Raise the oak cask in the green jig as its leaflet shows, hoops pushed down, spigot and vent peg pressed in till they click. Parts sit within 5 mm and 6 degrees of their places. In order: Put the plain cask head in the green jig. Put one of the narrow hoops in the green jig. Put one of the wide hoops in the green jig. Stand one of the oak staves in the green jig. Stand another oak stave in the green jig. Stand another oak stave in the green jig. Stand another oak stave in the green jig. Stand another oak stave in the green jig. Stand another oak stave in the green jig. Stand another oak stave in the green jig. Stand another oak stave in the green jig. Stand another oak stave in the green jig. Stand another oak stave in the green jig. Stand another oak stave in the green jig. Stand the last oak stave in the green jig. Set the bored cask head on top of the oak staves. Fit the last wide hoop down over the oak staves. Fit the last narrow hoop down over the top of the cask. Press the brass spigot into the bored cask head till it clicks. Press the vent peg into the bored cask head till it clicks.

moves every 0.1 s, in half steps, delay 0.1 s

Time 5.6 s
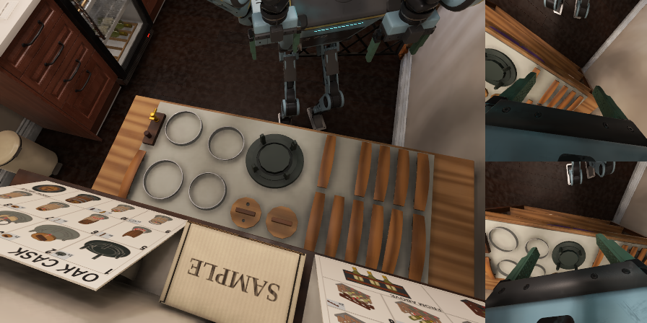C568 R507659397500600499599500512110e446621443 L587658387500600500599500511110e652631418

hold
B504498496
B513494484
B526488468
B538481454
B546476444
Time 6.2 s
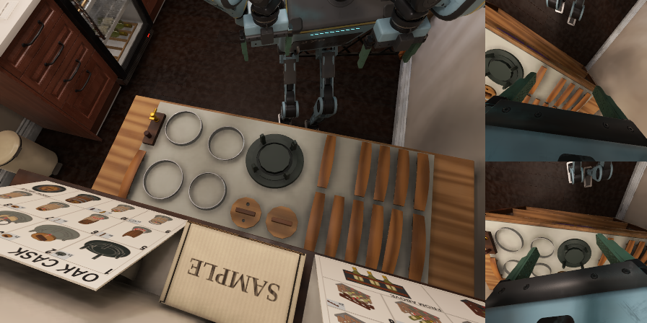C568 R499659394500600499600500505110e442621443 L578658379499600500600501505110e647631408

B551473436
B553472433
B551473436
B547476443
B539480452
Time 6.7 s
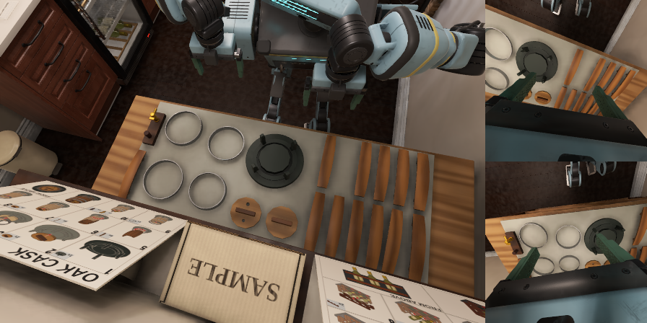C568 R461659381500600499598500480110e418621444 L533659346500600500598500479110e605631355

B528486465
B515493481
hold
hold
hold
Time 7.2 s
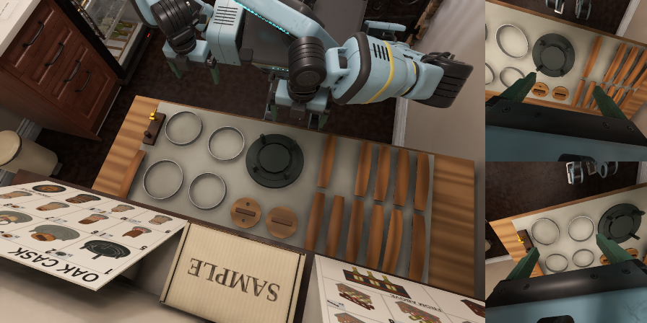C568 R450659380500600499596500473110e412621445 L520658340500600500596500472110e592631344

hold
hold
hold
hold
hold
R500492500e499496499 L500492500e493512487
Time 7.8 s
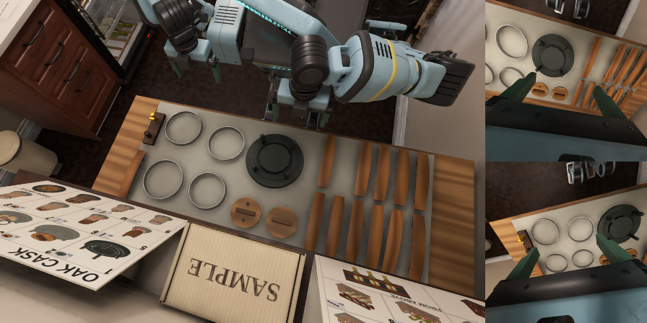C568 R451659380500600499596500473110e412621445 L521658340500600500596500473110e593631344

R501478501e496484499 L500476503e484518476
R501462501e497470500 L500462503e480512475
R499450501499500501500e501462501 L501452501e480494486
R499450501e503462500 L500450500e487474499
R500456500e501462501 L500456500e496464504
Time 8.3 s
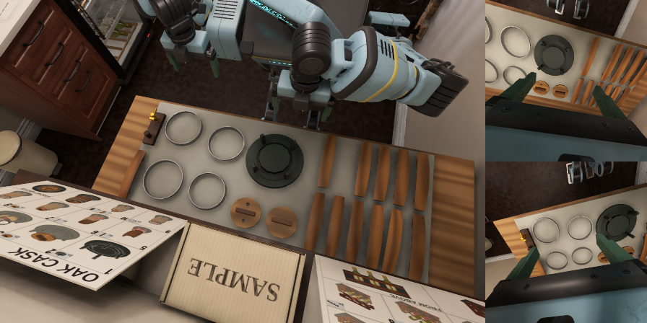C568 R451651381499600499596500473110e412616445 L521650341500600500596500472110e589632340

R500460500e501460501 L500460500497500500500e500460506
R500458500e503458503 L500458500e501458507
R500456500e503458503 L500458500500500500500e500456508
R500460500e503460500 L499460499e500460506
R500470497e500462500 L499470499e501464504
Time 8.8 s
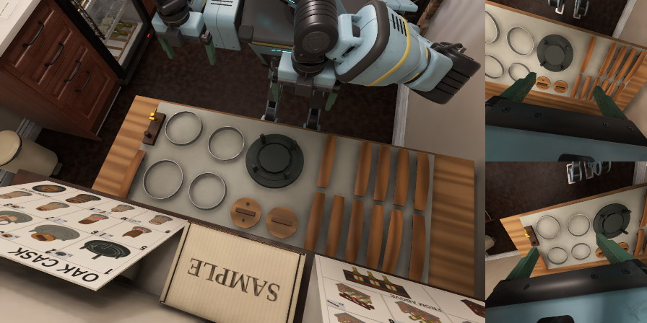C568 R451639381499600498596500473110e413604446 L521638341500600499596500473110e588621342

R499484496501500499500e497470497 L500484497e504474501
L500498497503500500500
R499502499
hold
hold
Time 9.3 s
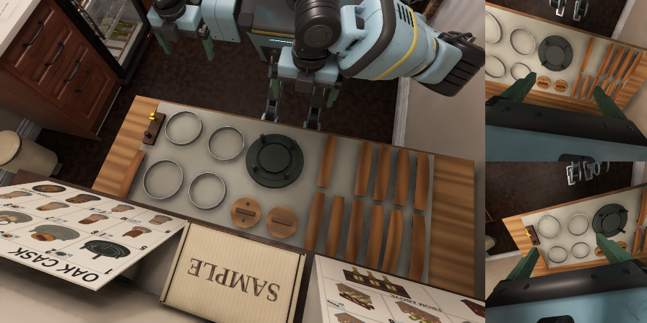C568 R451635380500600499596500473110e412599445 L520635340500600501596500473110e589616342

R501498501
R492504506501498499460 L499508493500494500460e504498501
R472510514506492494460 L497526480500486500460e507496501
R445520527511486491460 L491548466499474499460e517492505
R421530540515480487460 L487568451499462499460e513498501
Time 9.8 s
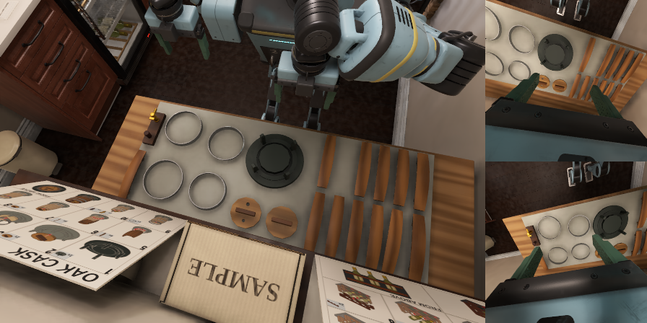C568 R448636382502600501597499476090e410601446 L520637338500600501597500477091e589616342

R407538549518476484460 L485582438499452501460e503518489
R403542553517474483460 L484590431499448501469e497536480
R411546550514478480471 L487588434500450500500e491538480
R430550546507484479500e466574543 L488576444500456500500e487532485
R445552542501486476500e482556552 L488566452499462501500
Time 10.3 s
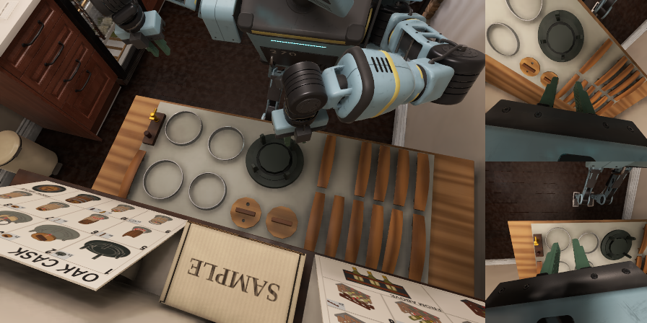C568 R423648395517597517599483496018e394626456 L516661321500600500597500524031e589623338

R462544539500492480500e489546548 L491556460499468501500
R478536531500500486500e493538538 L494544469500474500500
R486532526500504489500e496534533 L496536473500480500500
R488530524501506490500e497532528 L494532475499482501500
R489530526501506490500e499532530 L493532476497482500500
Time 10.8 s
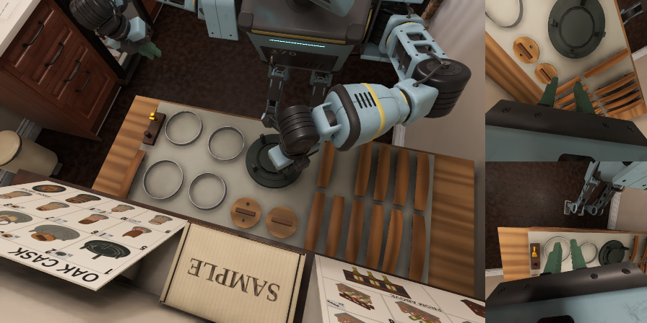C568 R415658404531593518595469499018e392635466 L514673312500600500588500547031e587627336

R492530523500504489500e502528533 L494532477499482499500
R500530511494506486500e507514535 L496532476500480500500
R511530503489508486500 L494534475500480500500
R514530500486510486500 L494534475500482500500
R514532500486510486500e520490545 L496534476500482500500
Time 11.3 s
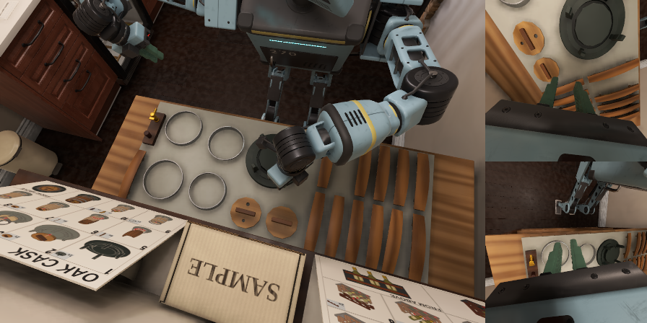C568 R414667408544589510590456496018e395639478 L512683304500600500577500564031e582633335

R513532498486510486500e513514541 L494534475499480501500
R517528483480512486500e506534531 L494538472499478501500e486530492
R527524462473512485500e500540517 L493544468500476500500
R532522447470510485500e496548510 L493550465500472500500
R533520443467510485500e496552507 L491550463500470500500
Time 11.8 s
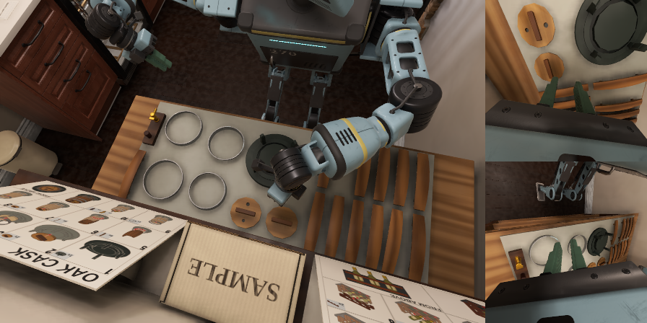C568 R419674404555583490583445496018e397645484 L511693297500600500564500577031e579639334

R542522426465508490500e490548490 L490560456499466499500
R551526402462504496500e480540466 L488570446499460499500
R549542396479504510500e470526434 L490564453500466500500
R543562402502506524500 L493546468499474501500
R537582419526514531500 L497524483499486501500
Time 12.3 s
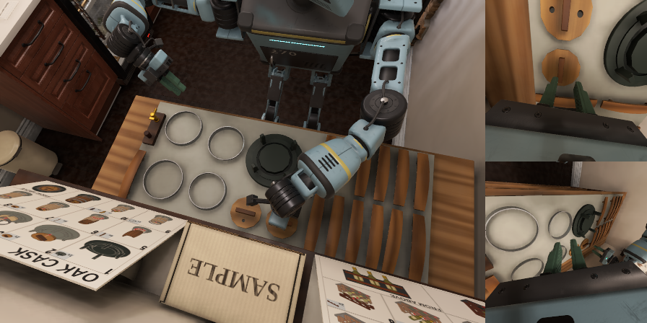C568 R430682382557574465581441508018e392656476 L508709285500600500536500593031e567650334

R533594437540524534500
R535600453544524535500 L499500499
R535594464538518532500
R528576474529512525500e512516391
R520552483520508517500
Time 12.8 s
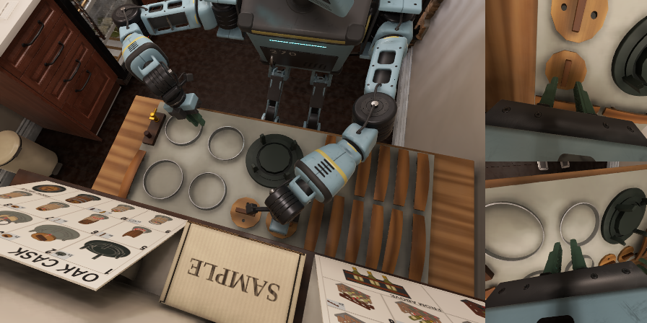C568 R441709365526596488593472478018e388662435 L508712283500600500531500595031e565653335

R511526491510504510500
R504510499504502504500
hold
hold
hold
L501522499500498500500
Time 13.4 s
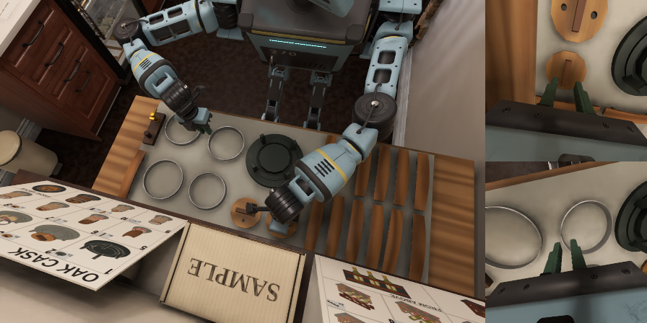C568 R443714363520598495594480473018e389663429 L508712283500600500531500595031e565653335

L503542497500496500500
L503550497
L501546499500498500500
L501542501
L500534500
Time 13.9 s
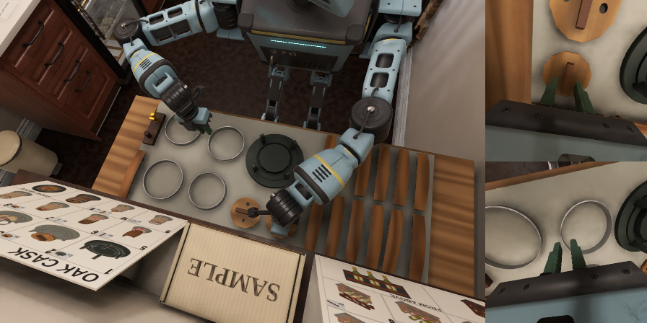C568 R443714363520598495594480473018e389663429 L508722283500600500529500596031e564658335

L500520500
hold
hold
hold
hold
L500500500500500500468
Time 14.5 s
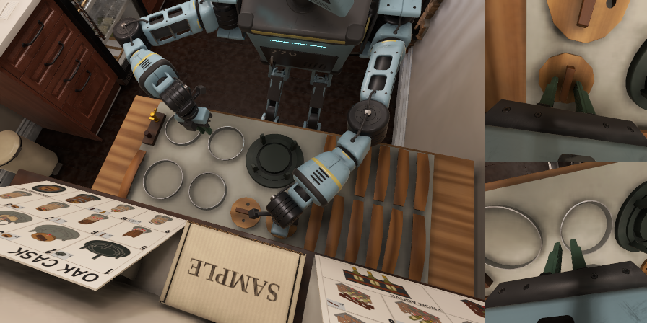C568 R443714363520598494594480473018e389663429 L508726283500600500528500596031e564661335

hold
hold
hold
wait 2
L500488500
L499466499
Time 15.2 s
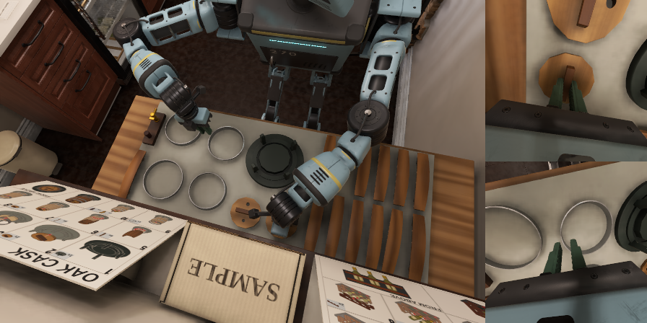C568 R443714363520598494594480473018e389663429 L508726283500600500528500596013e564661335

L499434501
L499408507
L499410524
L495438554
L494462575
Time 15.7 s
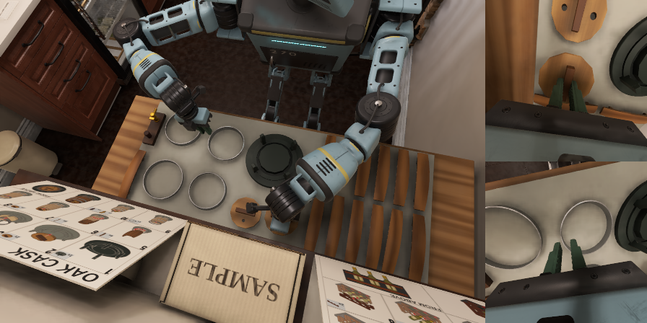C568 R443714363520598494594480473018e389663429 L508709285500600500528500596013e567650334

L494476595
L491486612e542464497
L490494622e531464503
L491498623
L493502622503498500500
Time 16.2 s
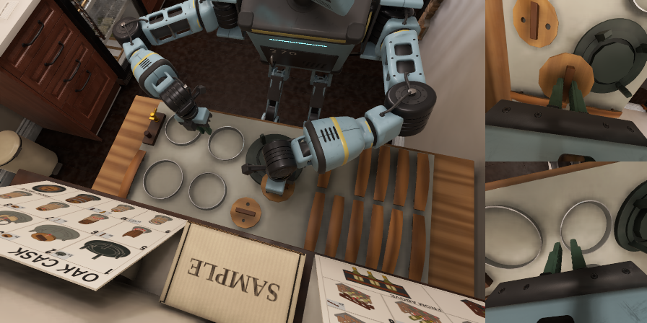C568 R443714363520598494594479473018e389662430 L506702312500600499528501596013e579640333

L493502616
L494520589
L495542557
L496552527
L497546509500500500500
